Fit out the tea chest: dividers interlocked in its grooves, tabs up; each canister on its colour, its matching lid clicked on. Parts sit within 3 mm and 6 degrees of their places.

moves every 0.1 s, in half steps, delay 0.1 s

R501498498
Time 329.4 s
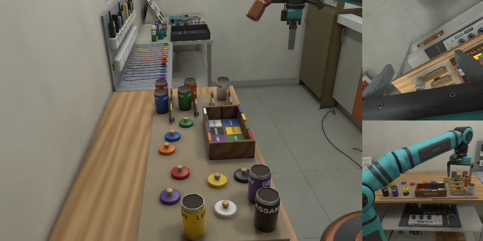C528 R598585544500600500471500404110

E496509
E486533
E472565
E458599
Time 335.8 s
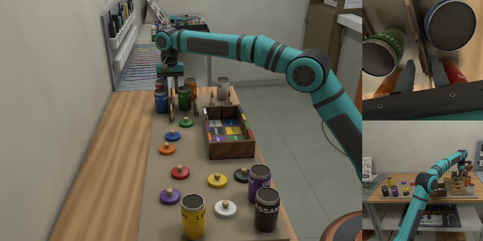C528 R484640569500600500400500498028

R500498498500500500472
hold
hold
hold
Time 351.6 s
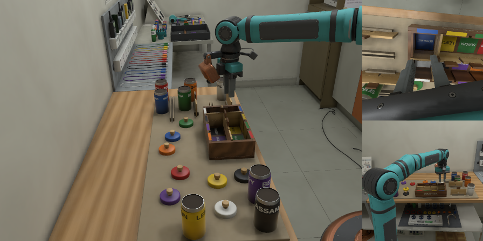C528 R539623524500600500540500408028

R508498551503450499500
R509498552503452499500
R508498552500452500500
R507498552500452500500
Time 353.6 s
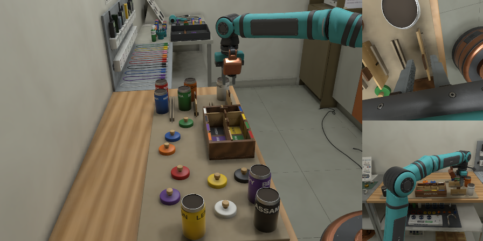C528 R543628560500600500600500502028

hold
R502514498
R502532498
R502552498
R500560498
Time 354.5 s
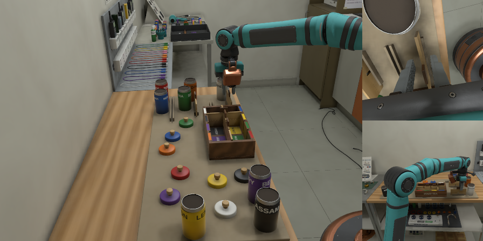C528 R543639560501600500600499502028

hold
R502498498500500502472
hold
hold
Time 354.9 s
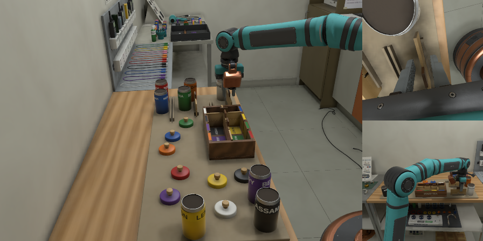C528 R544641560500600500600500502026

hold
hold
hold
R500476498
R500450498
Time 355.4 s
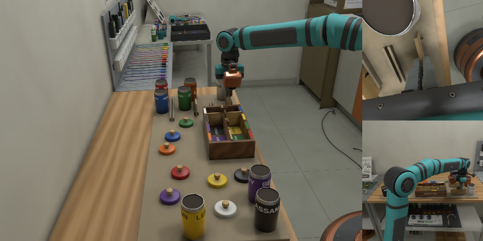C528 R544641560500600500600500502004

R500412496
R502388494500502500500
R502390486500516500500
R500406476500530498500
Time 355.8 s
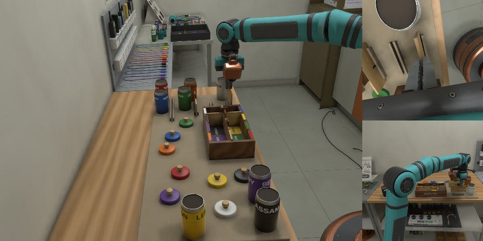C528 R543627560500600500600500502004

R498426462500542498500
R496438450500546500500
R495450440500548500500
R496460434500548500500
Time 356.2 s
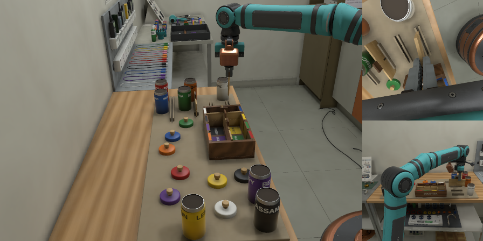C528 R543615554500600500598500479004

R496468429500550500500
R496474425500550500500
R497480424500548500500
R495486422500548500500
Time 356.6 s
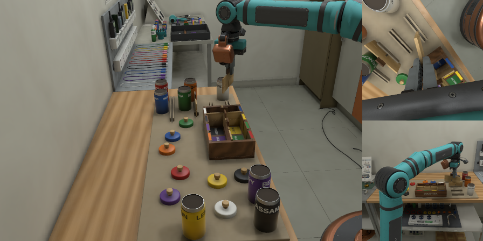C528 R542611544500600500589500455004

R495490421501548502500
R496492423499548503500
R495494423498548501500
R496496422499550501500
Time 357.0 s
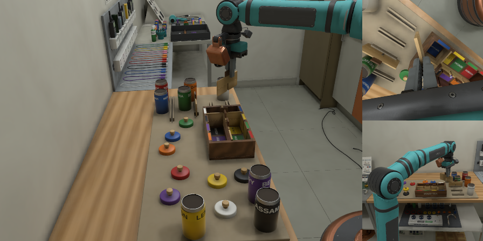C528 R541609532500600501574500433004

R494498422500550500500
R497496422500548500500
R497496422500548500500
R496498422499548502500
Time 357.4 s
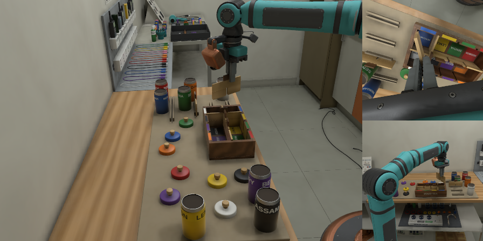C528 R540609518500600500549500413004

R495498423499548502500
R497498422499548502500
R497502425500550500500
R497512429500548500500
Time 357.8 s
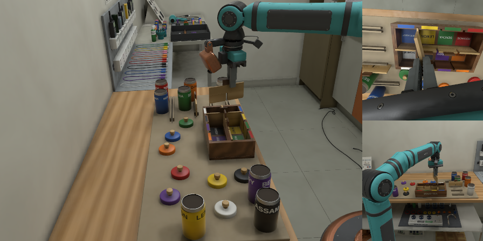C528 R539609507500600500527500404004

R497534446498536500500
R498554466498522500500
R501558484
R502548492500506500500
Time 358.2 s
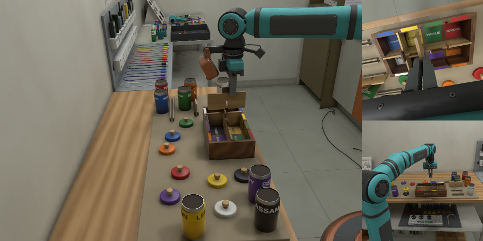C528 R538614497500600500505500400004

R502528496
R502512498
hold
hold
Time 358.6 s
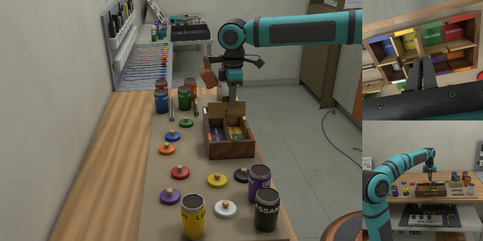C528 R538620497500600500502500400004

hold
R502506500
R502516500
R502524500
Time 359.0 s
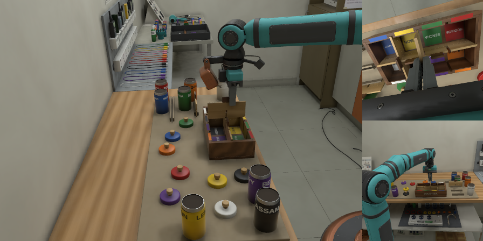C528 R538622497500600500502500400004

R502528500
R502534500
R502542502
R502552500
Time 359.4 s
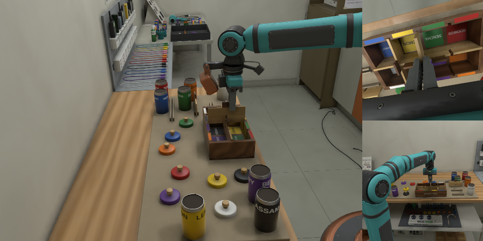C528 R538626497500600500502500400004

R502558500
R502554500
R502544498
R502528498
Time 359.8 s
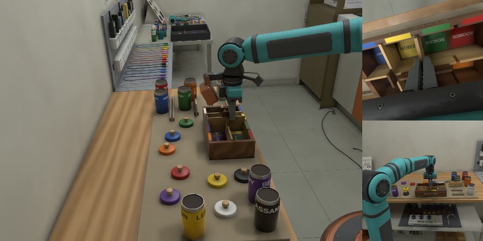C528 R538637497500600500502500400004

R502516498500500500520
hold
hold
hold
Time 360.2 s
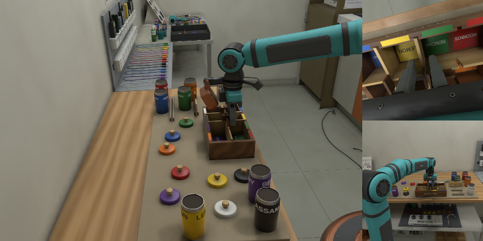C528 R538639497500600500502500400024

hold
hold
R502476500
R500450500
R500416500500502502500
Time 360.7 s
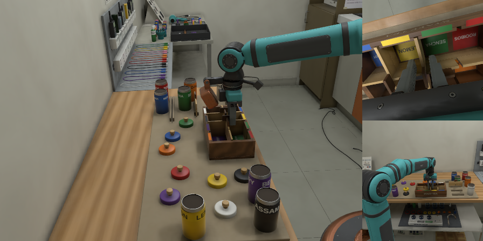C528 R538636497501600500502500400024

R498396504500506502500
R492408520500518500500
R482436536500532500504
R473466550500544500500
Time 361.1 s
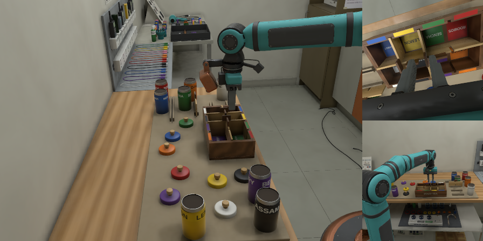C528 R537622499500600500494500400028

R470484558500548500500
R469494560500550500500
R468496562500550500500
R467498561502550499500
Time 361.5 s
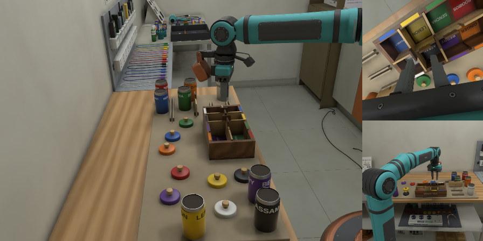C528 R531620509500600499466499406028

R467498561502550499500
R468498560502550499500
R468498560500550500500
R467498561500550500500
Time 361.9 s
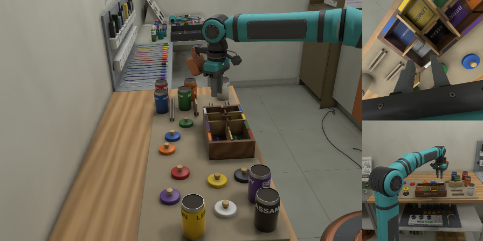C528 R526620519500600500441500419028

R468498561500550500500
R468498561501550502500
R468498562501548501500
R468500560502548501500
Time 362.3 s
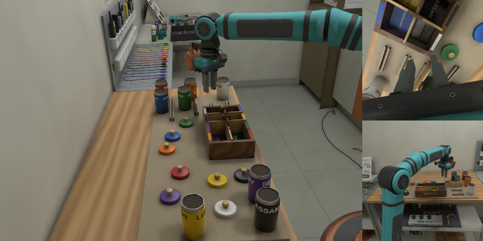C528 R521620528500600500423500437028

R468500559500548500500
R467504560500550500500
R467506559501550498500
R468510558501550498500
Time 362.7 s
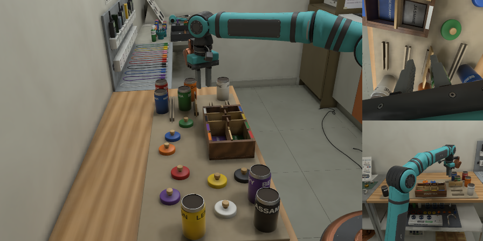C528 R515621540500600500407500464028

R469516557502548501500
R475522549502546501500
R479526538502540500500
R486526524500528500500
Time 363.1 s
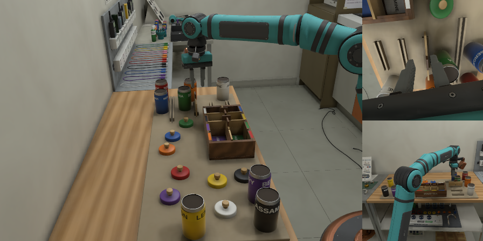C528 R510624548500600500401500487028

R493524513500518500500
R498516506
hold
hold
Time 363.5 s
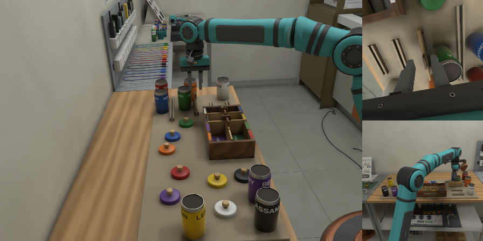C528 R509628550500600500400500497028

R500498498
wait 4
R502496496
hold
hold
R500514496
R500532496
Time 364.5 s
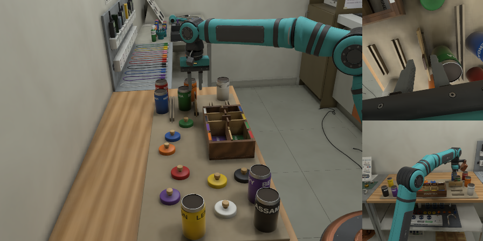C528 R509628550500600500400500497028

R500550498
R502560498
R502552498
R502540496
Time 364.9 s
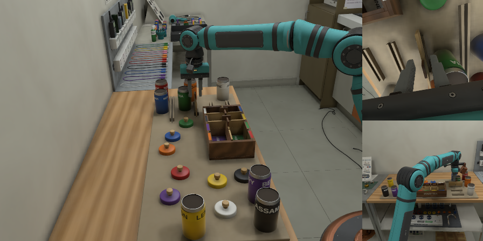C528 R508636550500600500400500497028

R502522498
hold
hold
R500496498500500500472
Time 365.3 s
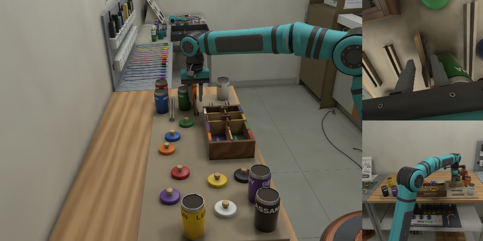C528 R509641550500600500400500497028

hold
hold
hold
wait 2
R502476498
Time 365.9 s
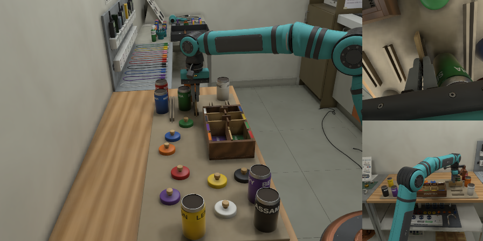C528 R508641550500600500400500497004

R502448498
R502410496
R502384494500498500500
R506380486500486500500
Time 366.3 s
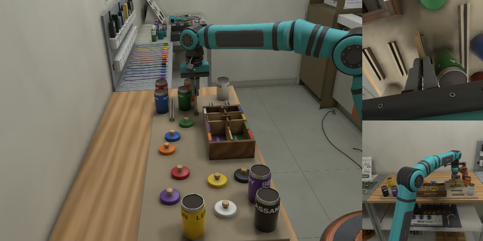C528 R509629550500600500400500497004

R511390476500470500500
R518406461500458500500
R523422448500452500500
R528436436500450500500
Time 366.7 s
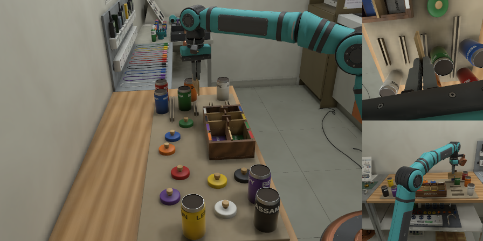C528 R510615546500600500402500481004

R533450428500450500500
R537460419500450500500
R537470416500450500500
R537480413500450500500
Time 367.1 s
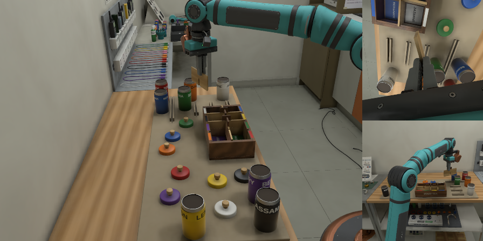C528 R515607535500600500411500454004

R538486413500450500500
R539492413500450500500
R540494412499450502500
R541496413499450501500
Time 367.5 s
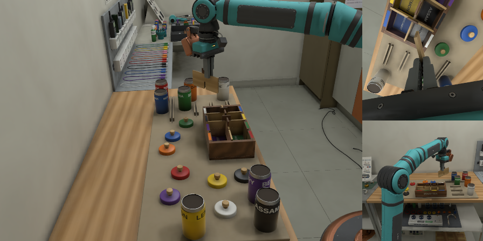C528 R521605521500600501428501431004

R538496413500450500500
R539496413500450500500
R539496413500450500500
R540498412498450501500
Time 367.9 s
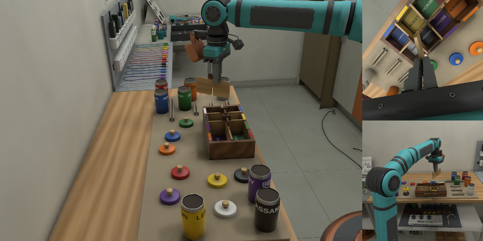C528 R527605506500600501451501413004

R541498414498450501500
R539498414499450498500
R538500415499450498500
R538512417500452500500
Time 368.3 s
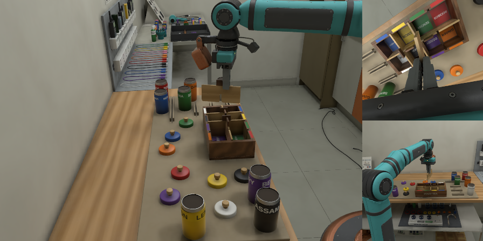C528 R534605492500600501478501403004

R535526426498454500500
R526554449498468500500
R513576473498482500500
R506574490
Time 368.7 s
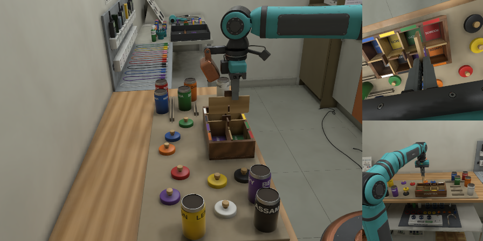C528 R538611481500600500501500400004

R504556498
R504532498
hold
hold
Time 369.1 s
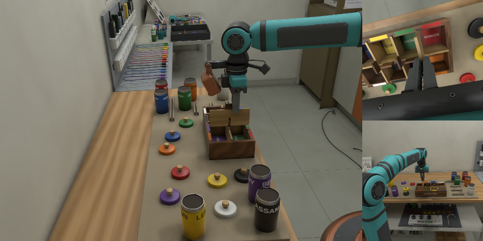C528 R539620481500600500503500400004

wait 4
R502498502
hold
hold
hold
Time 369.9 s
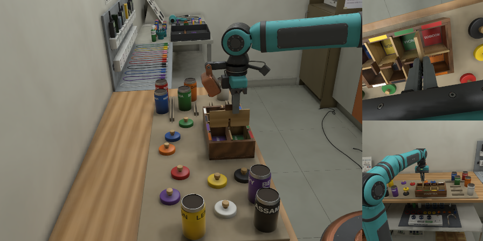C528 R539620481500600500502500400004

hold
R500506500
R500516502502500500500
R500524502
R502528500
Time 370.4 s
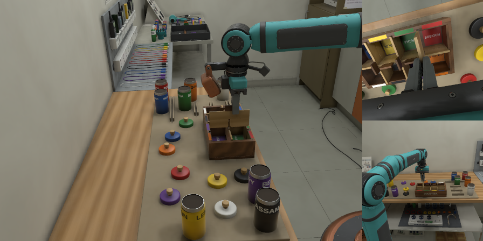C528 R539621481500600500502500400004

R502534502
R502542502
R502552502
R502558502
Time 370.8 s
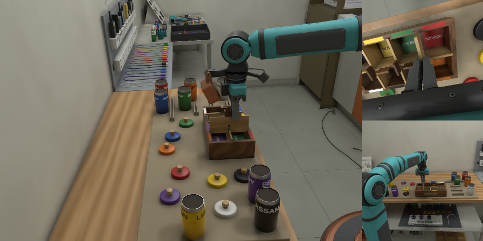C528 R538628481500600500502500400004

R502554500
R502544500
R502530500
R502516500500500500520
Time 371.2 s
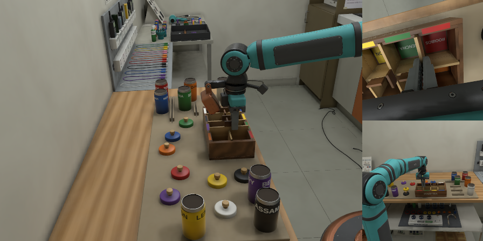C528 R538637481500600500502500400004

R502506500
R502502500
hold
hold
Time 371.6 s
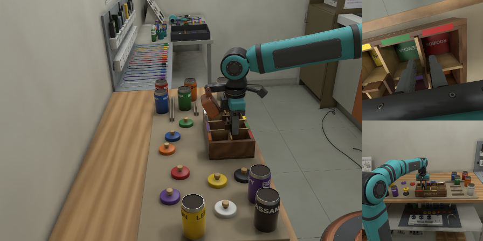C528 R538639481501600500502500400024

hold
R502478498
R502456498
R502422496
R504402488500500500540
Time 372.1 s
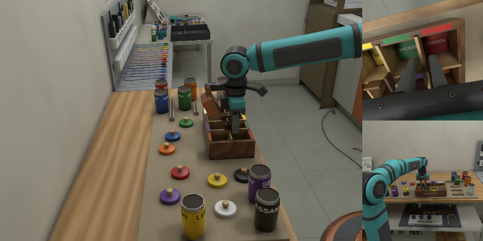C528 R538636481501600500502500400024

R509414452500500500540
R512442414500500500540
R515472382500500500522
R515488370
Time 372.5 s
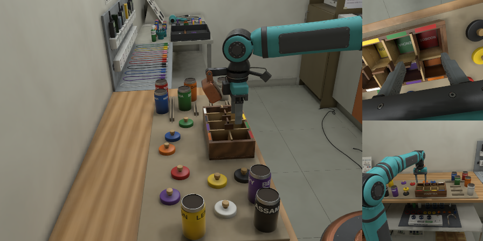C528 R539622472500600501502501400076

R517494366
R519496364
R519500364
R519500364
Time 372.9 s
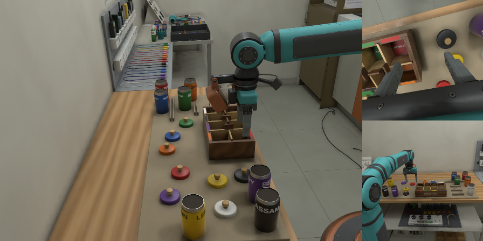C528 R542622453500600501502501400076

R517500366
R517500368
R517504380
R514506396
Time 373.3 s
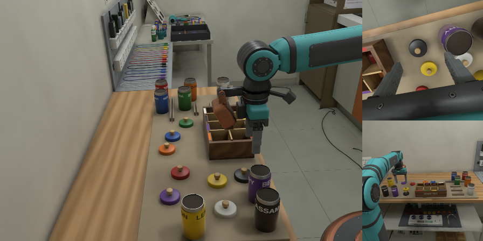C528 R544622432500600501502501400076

R512510424
R507512450
R505510474
hold
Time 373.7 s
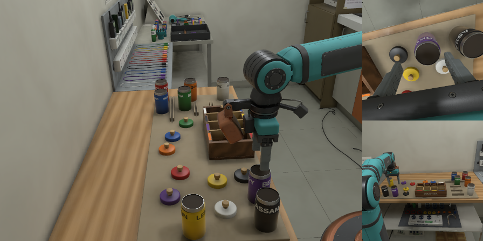C528 R546624417500600501502501400076

hold
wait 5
R504498502
hold
hold
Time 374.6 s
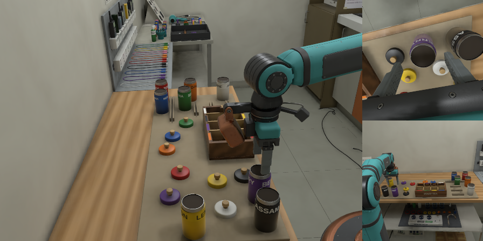C528 R546624416500600501502501400076

hold
R502514500
R502530500
R502540500
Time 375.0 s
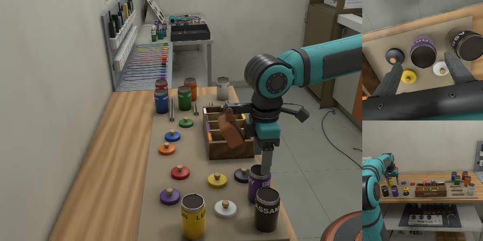C528 R546626416500600500502500400076

R502536502
R502524502
hold
hold
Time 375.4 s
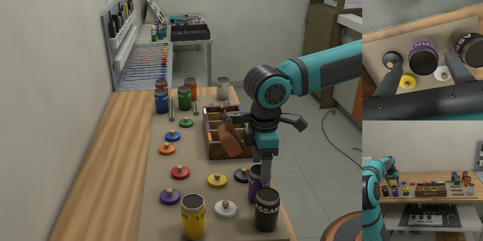C528 R546632416501600501502501400076

R502498500498500502460
R502496500498500502460
R502496500500500502460
R502498500500500500460
